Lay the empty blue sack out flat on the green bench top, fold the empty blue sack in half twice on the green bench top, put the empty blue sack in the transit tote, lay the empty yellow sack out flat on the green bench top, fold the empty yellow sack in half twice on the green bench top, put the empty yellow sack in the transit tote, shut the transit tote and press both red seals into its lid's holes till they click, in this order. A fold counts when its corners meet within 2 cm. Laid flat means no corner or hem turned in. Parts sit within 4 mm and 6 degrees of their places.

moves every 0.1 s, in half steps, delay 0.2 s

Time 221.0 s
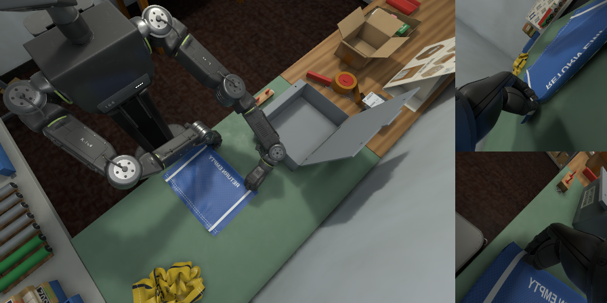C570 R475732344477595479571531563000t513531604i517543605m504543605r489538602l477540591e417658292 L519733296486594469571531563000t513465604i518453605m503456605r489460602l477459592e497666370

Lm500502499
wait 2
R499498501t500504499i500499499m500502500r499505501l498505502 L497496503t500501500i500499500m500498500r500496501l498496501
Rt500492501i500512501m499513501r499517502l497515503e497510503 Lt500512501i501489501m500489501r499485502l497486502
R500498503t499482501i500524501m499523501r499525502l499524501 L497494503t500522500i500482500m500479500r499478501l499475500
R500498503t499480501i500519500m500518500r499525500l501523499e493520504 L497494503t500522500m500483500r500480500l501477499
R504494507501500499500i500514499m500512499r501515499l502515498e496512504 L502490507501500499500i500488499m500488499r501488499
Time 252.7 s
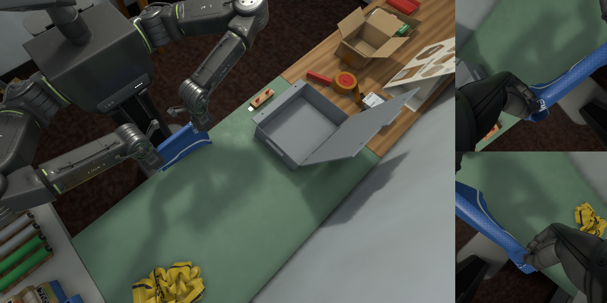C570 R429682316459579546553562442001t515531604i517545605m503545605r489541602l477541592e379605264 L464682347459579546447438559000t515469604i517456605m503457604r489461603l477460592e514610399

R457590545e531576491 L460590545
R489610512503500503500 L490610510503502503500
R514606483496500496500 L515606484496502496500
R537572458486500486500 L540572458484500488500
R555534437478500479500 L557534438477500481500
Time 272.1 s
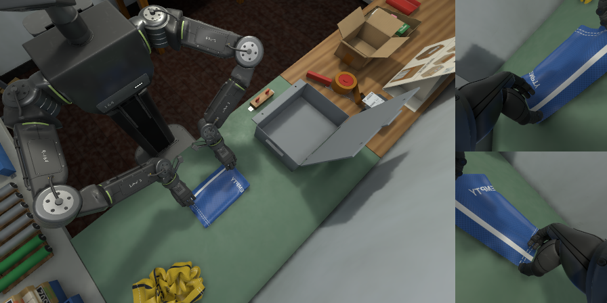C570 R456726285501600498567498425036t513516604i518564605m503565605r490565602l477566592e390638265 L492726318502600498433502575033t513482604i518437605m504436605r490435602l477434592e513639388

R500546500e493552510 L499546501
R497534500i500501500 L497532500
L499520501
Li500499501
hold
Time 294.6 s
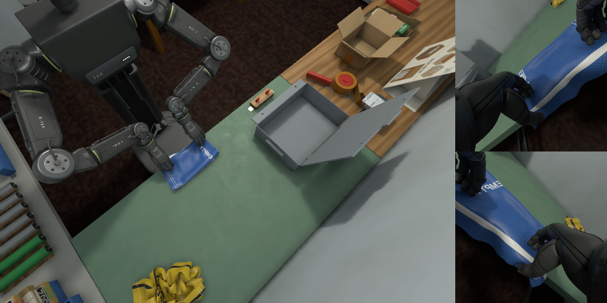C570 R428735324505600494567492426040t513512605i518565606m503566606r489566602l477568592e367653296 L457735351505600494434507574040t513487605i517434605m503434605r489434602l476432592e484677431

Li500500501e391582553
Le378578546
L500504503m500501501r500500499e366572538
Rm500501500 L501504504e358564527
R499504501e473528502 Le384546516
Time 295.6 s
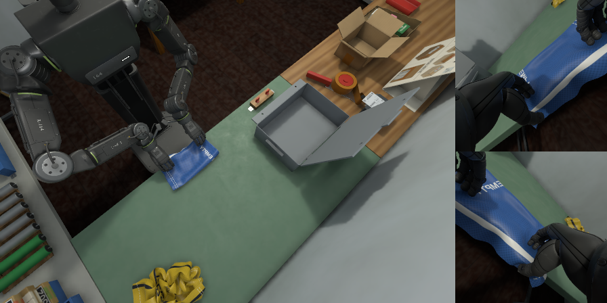C570 R428735324505600494567492426041t513512605i518566606m503566605r489566602l477568592e361660297 L457735351505600494434508574040t513487605i518434606m504435605r489434602l476432592e446702446

Re419600569 L500504503
Ri500500499e426596579 Lm500499501
Re432594590 Lr500499500
Re441590601 Li500500499
R497502497e450586613
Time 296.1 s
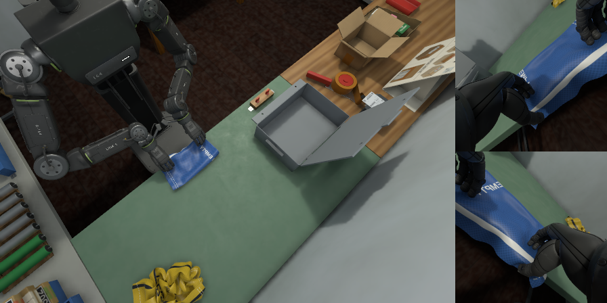C570 R428735324505600495567493426040t513512605i517565605m503566605r489566602l477568592e344680307 L457735351505600494433508574040t513487605i518434606m503435605r489434602l476432592e446702446

R497502497497502500500e460580625
Re469574636 Lm500499500
Ri500500501e480566647 Li500500501
R493500499t500498500i500503501m500503501r500502500l500503500e489556653 L500502503500500500500t500502500i500498501m500497500r500498500l500498500
R482482507490500493500t500497499i500504500m500506500r500504500l500504500e477536628 L493482513493502493500t500504500i500496501m500495501r500495500l500496500
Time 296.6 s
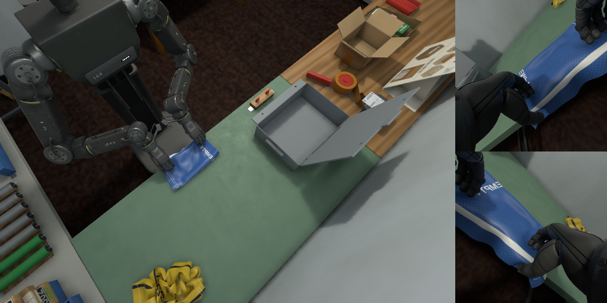C570 R428735324506600495567493426040t513512605i517565605m503565605r489566602l477568592e335696329 L457735351505600494433508574040t513487605i518435605m503435605r489434602l476432592e446702446

R471462516481498485500t500497500i500504500m500506500 L485462524484504485500i500495500m500494501r500495499
R461460523474494478500 L478458534476508479500r500497500
R457470528471490472500m500499500 L475468540470510476500i500499500m500499500
R455486529471488469500 L475486543467512474500m500501500r500501500
R457496528470486468500 L475496543466514472500i500501500r500501500
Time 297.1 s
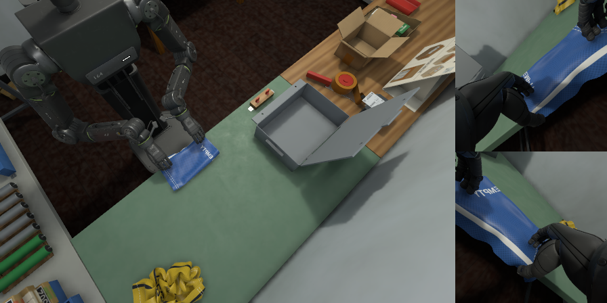C570 R425731325512599488567483428048t513510604i517570605m503571605r489570602l477572592e329703351 L456731353511599487435517574049t512491605i518430606m503429606r489429602l476428592e445701452

R459504525470486468500 L477506541466516472500
R462510525470484468500 L477510539466516472500
R468518522470488468500 L479518533466512472500
R472524520471490467500e456480557 L482524527464510474500e451484548
R478532517471492467500e473488557 L485532521464508474500e454492531
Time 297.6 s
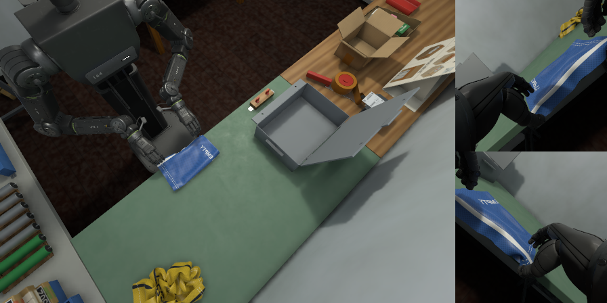C570 R418729329533590470566456439048t513509605i517570605m503569605r489570602l477572592e312698357 L453730361526590464447544572048t513491605i518431606m503430606r489430602l476428592e441696468

R483538517471494467500e487494537 L485538519464506477500
R488542516472494465500e499500504 L486540514464506477500
R490542516474494467500 L486540512464506477500
R495528511481494473500 L490528507471506481500
hold
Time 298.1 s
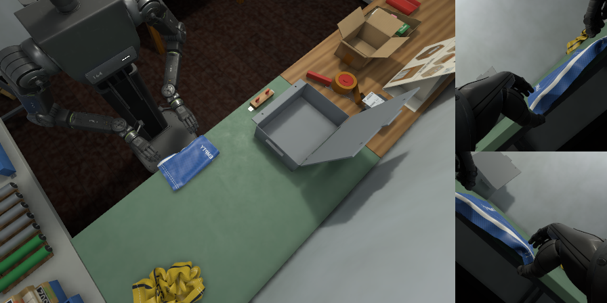C570 R414735332553572456556431454048t513509605i517570605m503569605r489570602l477572592e307696366 L450735365538573443460569561048t513491605i518431606m503430606r489430602l476428592e433695475

hold
R499502501
R499500501499500499500
hold
hold
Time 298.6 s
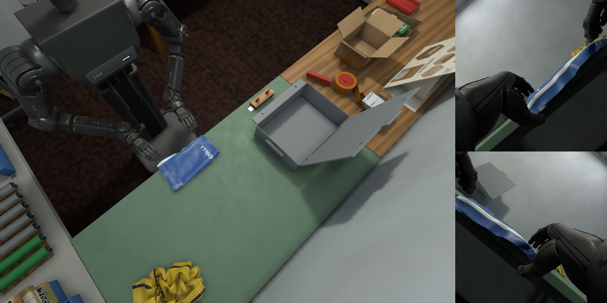C570 R414738333562562451548421461048t513509605i517570605m503569605r489570602l477572592e308696362 L449738365542561433468579552048t513491605i518431606m503430606r489430602l476428592e436695472

hold
hold
R506500494499500499500t500497500i500502500m500503500r500502500l500502500 L504504493499500499500t500502500i500497500m500498500r500498500l501498500
R510500487496500496500t500492500i500508500m500508500r500508500l501505499 L508508486494500497500t500508500i500492500m500493500r500492500l501495499
R515500481496498493500t500487500i500512500m500513500r500511500l501509497 L514512480491500494500t500513500i500487500m500488500r500488500l501491497
R517500480494498492500i500510500r500510500 L515514479491500494500r500490500l500492497
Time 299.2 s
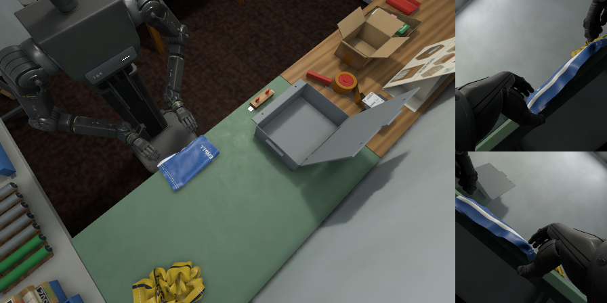C570 R414738333562561451548421462050t513508605i517571605m503571605r489571602l476573592e308696361 L450738365542561433468579552050t513492605i518429606m503429606r489429602l477427592e436695472

R517500480494500492500r500506500 L515514479491500494500m500494499r500494500l499494497
R517500480493500493500 L515514479491500494500
R521498478493500493500 L519510474493500496500
R522498474494500494500 L525510471494500497500l500499500
R526496470 L530506466
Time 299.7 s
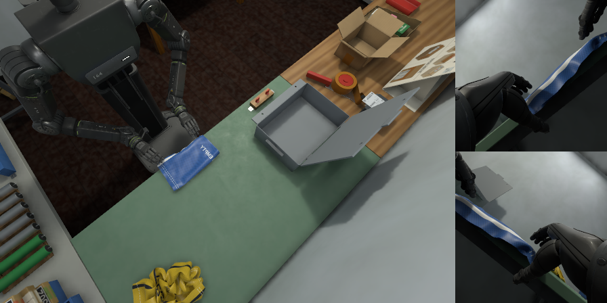C570 R418738329565556449544417466074t513496605i518582605m503583605r489583602l477581589e312698358 L453741360544555429471583547074t512504605i518417606m503418605r489417602l476418588e438698466

R530498466 L536502460
R533494465 L539498457
R532492467 L537492458
R524482476 L529484470
R514474486 L515478484
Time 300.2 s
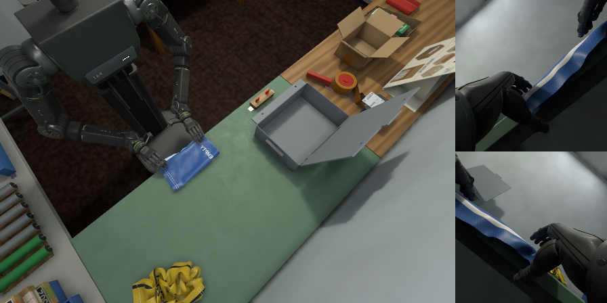C570 R423737322566553447542415467074t513496605i518582605m503583605r489583602l477581589e317700355 L459742353545553428472585545074t512504605i518417606m503417605r489417602l476417588e440700459

R506476494e496500507 L506480494
L500488500499500499500
R499492501
hold
L500498500
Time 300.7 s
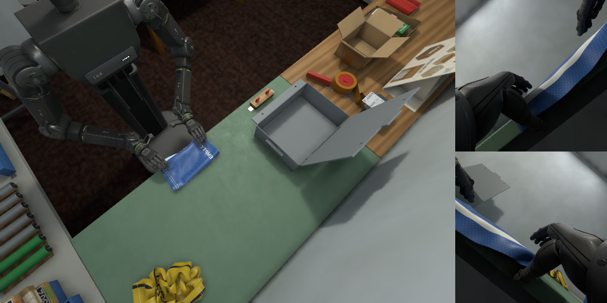C570 R426734320566553448542415467074t513496605i518582605m503583605r489583602l477581589e318700354 L462739350545553428472585545074t512504605i518417606m503417605r489417602l477417588e442700458

hold
R497500503t500505500i500495500m500495500r500495500l499487503 L497498503t500495500i500505500m500506500r500505500l500504502
R496498504t500510500i500489500m500489500r500489500 L493496507t500489500i500510500m500512500r500511500l500509503e490500507
R492496506t500511500i500489500m500488500r500488500l500489502 L489496512t500489500i500511500m500512500r500512500l500511503
R490494507t500510500i500489500m500488500r500488500 L486494514t500490500i500510500m500512500r500512500l500510502
R490494507t500501500i500500499m500499500r500495500l500501500 L486492514t500503500i500505500m500505500r500505500l500506500
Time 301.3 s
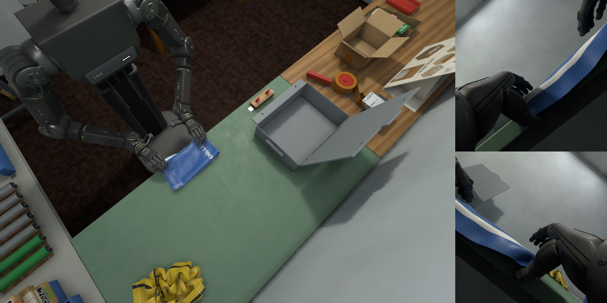C570 R426734320566553448542415467065t513500605i517577606m503578605r489578602l477571591e318700355 L462739350545553428472585545065t513500605i518422606m503423605r489422602l477421590e442700458

R492494509t500507500i500497500m500498500r500495500l500499500 L488490516i500504500m500504500r500504500l500504500
R492494509t500509499i500496499m500498499r500496500l500498500 L489490514t500499500i500500499m500501500r500504500l500504500
R492496509t500499500i500497500m500497500r500498500l500499500 L489492514t500491500i500502500m500501500r500505500l500503500
R492496509t500501500i500497500m500497500 L489492514t500499500i500502500m500501500r500501500l501500500
R492496509t500504499i500498500m500499500r500497500l500496500 L490490513t500497500r500499500l500499500
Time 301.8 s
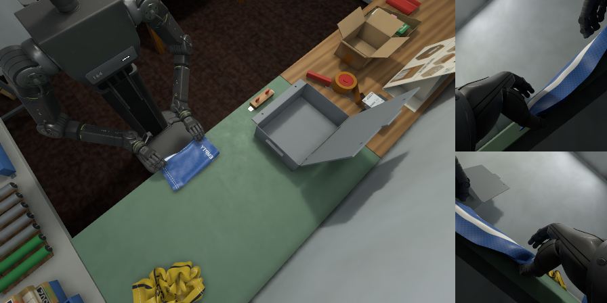C570 R424733321566553447542415467042t513513605i517567605m503568605r489565602l477567592e316700355 L459737353545553428472585545052t513498605i518432605m503434605r489434602l477433592e440700461

R492496509t501512499i500495500m500498500l500496500 L490488510t500496500l500498500
R493496507t500501500i500499500m500499500r501500500l501500500 L490488510t500496500
R493496507i500501500r500503500l500503500 L492488509t500496500
R492496506 L493488510t500500499l500501500
R493496504l500502500 L494490509t500494500i500504500m500502500r500506500l500506500
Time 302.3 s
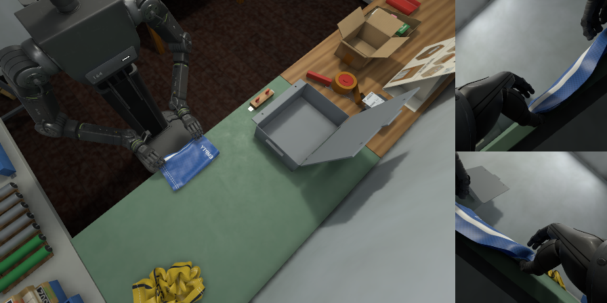C570 R422732323566553448542415467033t513518604i517563605m503566605r489563602l477564592e314699356 L458735355545553428472585545044t513491605i517434606m503434605r489434602l477432592e439699464

Lt500498500i500501500m500499500r500499500l501500500
Lt500495500i500502500m500501500r500503500l500502500
R499498501 Lt500499500i500498500m500499500r500497500l500497500
Ll500498500
Lt500501500
hold
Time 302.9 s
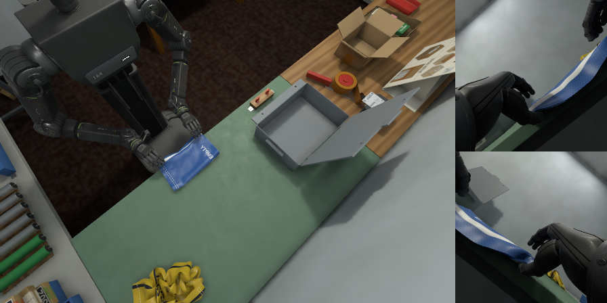C570 R421731324566553448542415467040t513513605i517565605m503566605r489566602l477568592e313699356 L457734356545553428472585545039t513486605i517435606m503435605r489435602l477433592e439698465

Lr500499500
R494496506499500496500
R492492511497500494500
R489488514496500493500
R489486514496500493500
R490484510496500493500
R494486506496500493500
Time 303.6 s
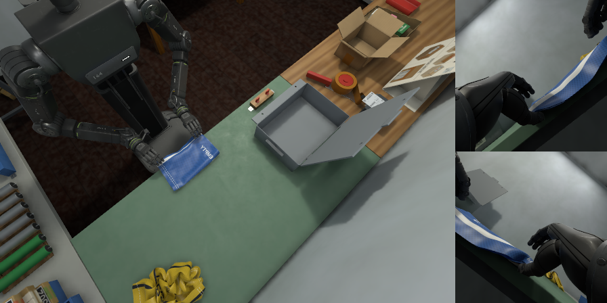C570 R420730325568551447540414469040t513513605i517565605m503566605r489566602l477568592e313698356 L457734356545553428472585545040t513487605i518434606m503434605r489434602l477432592e439698465

R500490500496500493500
R506496494
R510502490496500496500
R512504487
R512506487497500497500
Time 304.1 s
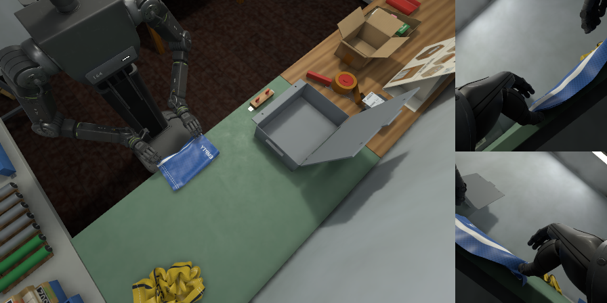C570 R420728325570546445536411471040t513513605i517565605m503566605r489566602l477568592e312698355 L457734356545553428472585545040t513487605i518434606m503434605r489434602l477432592e439698465

R511504486497500497500
hold
R504502496
hold
hold
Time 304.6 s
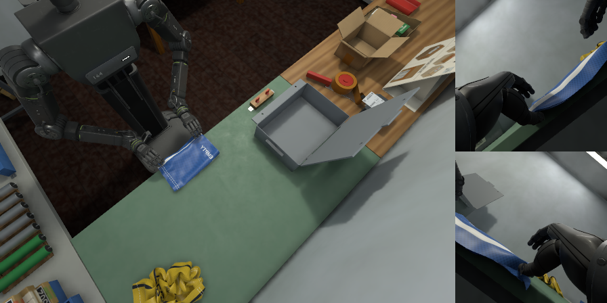C570 R422729323571544444535410473040t513513605i517565605m503566605r489566602l477568592e315699353 L457734356545553428472585545040t513487605i518434606m503434605r489434602l477432592e439698465

hold
R490500513501500501500t500497500i500503500m500503500r500502500l500502500 L500500500t500497500i500503500m500503500r500503500l500502500
R483502526503500503500t500492500i500508500m500508500r500508500l500508500 Lt500495500i500506500m500505500r500505500l500504500
R479504536 L501502499t500495500r500505500
R481508540504500504500 L500504500t500495500i500506500m500505500r500505500l500504500
R491512536 L500504500501500501500t500495500i500506500m500505500r500506500l500504500
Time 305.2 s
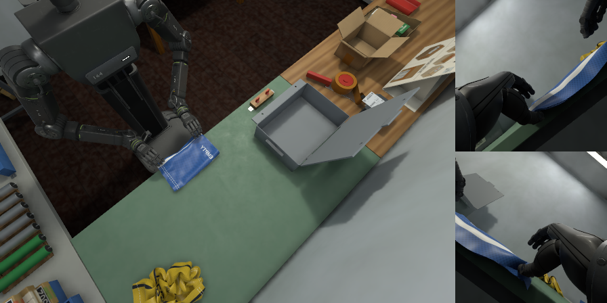C570 R422729324570545445535410472045t513511605i518568605m503568605r489568602l477571592e314699354 L457734356545553428472585545036t513485605i517437606m503437605r489436602l477434592e439698465

R499518530 L500504503t500495500i500506500m500505500r500505500l500504500
R509524525 L500504503t500495500i500506500m500505500r500506500l500504500
R516528521 L499504504t500495500i500506500m500505500r500506500l500505500
R520530519 L497504503t500495500i500506500m500505500r500506500l500505500
R520528517 L496504504t500495500i500506500m500505500r500506500l500505500
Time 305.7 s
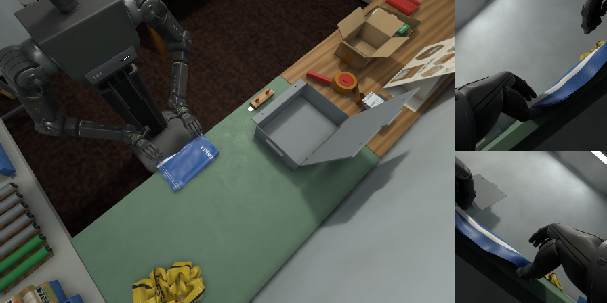C570 R420732331570547445536412471055t513505605i518573605m503573605r489574602l477576591e314699357 L457735356545553428472585545020t513478605i517446606m503444605r489444602l477440592e439698465

R520524514 L496504504t500495500i500507500m500505500r500506500l500505500
R521520510 L496504504t500495500i500507500m500505500r500506500l500506500
R521514504e524508509 L496504504t500494500i500507499m500506500r500506500l500506500
R521510501e521508507 L497506503t500494500i500507498m500506500r500506500l500506500
R521506498e520506505 L497506503t500494499m500506499r500506500l500506500
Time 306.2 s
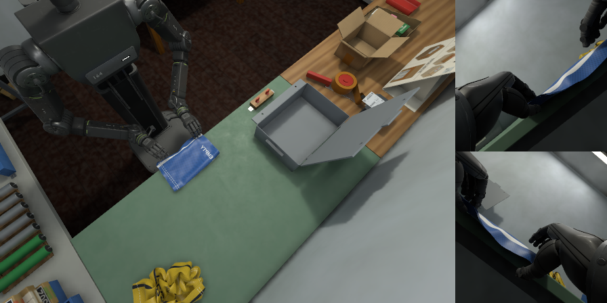C570 R424738334570547445536412471055t513505605i518573605m503573605r489574602l477576591e320701359 L456736357545553428472584545006t513471605i518455606m503451606r489454603l477448592e439698465

R518504498e517506503 L497504503t500492499m500506499r500505499l500506500
R514502497e513504501 L497502503t500495499i500503499m500506500l500506500
Re506502500 Lt500491497i499505498m500501499
Lt501486495i499508497m500503498
Lt501481493i498510496m501504497
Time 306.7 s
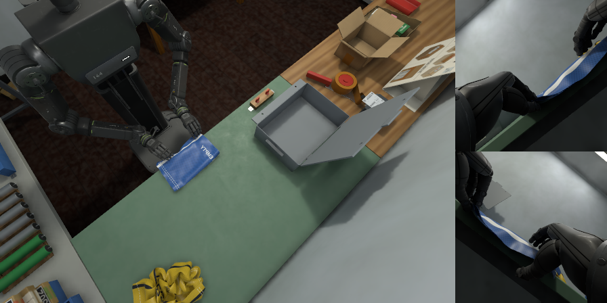C570 R428739334570547446536412471055t513505605i518573605m503573605r489574602l477576591e324703360 L456737357545553428472584545000t513469606i518457606m503458606r489461602l476456592e439698465

Lt501481494
hold
Lm500504498
hold
R507496498
R521488495
R534482491
R541480487
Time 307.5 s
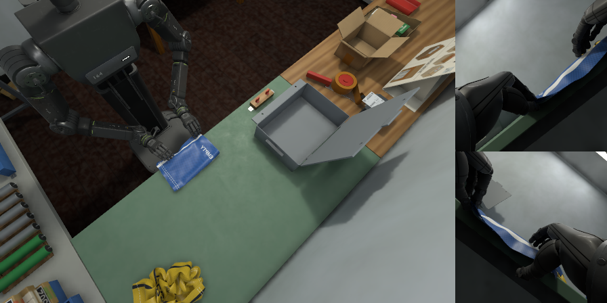C570 R429739333570547446537412471055t513505605i518573605m503573605r489574602l477576591e324703360 L456737357545554428472584545000t512468606i516458605m503458606r489462602l477460592e439698465

R535480489
R521476493
R506470494
R494470494
R484472490
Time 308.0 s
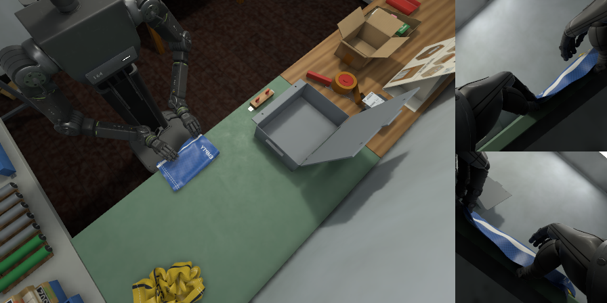C570 R435736331570547446537412471055t513505605i518573605m503573605r489574602l477576591e328704360 L456737357545554428472584545000t512468606i516458605m503458606r489462602l477460592e439698465

R477478486
R471482481
R468488475
R467490471
R467492471e470488485
